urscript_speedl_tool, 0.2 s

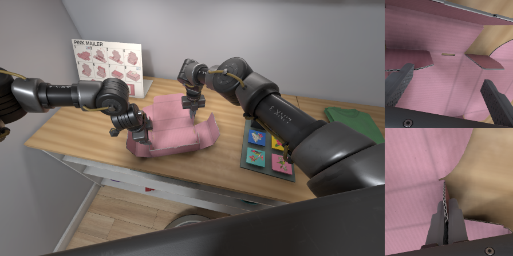R 0 608 543, -4 100 -6, 98 5 18, 2. L -200 547 391, 2 93 38, -17 -37 91, 93. Head -10 53. Camera 647, 0 80 60, 100 0 0

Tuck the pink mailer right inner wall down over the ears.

speedl(in_tool([-0.010, 0.005, 0.003, -0.01, 0.15, 0.04]), a=5) # right
rq_move(255) # right
speedl(in_tool([0.000, 0.000, 0.000, 0.00, 0.00, 0.00]), a=5) # left
rq_move(34) # left
set_head([0.00, 0.00])
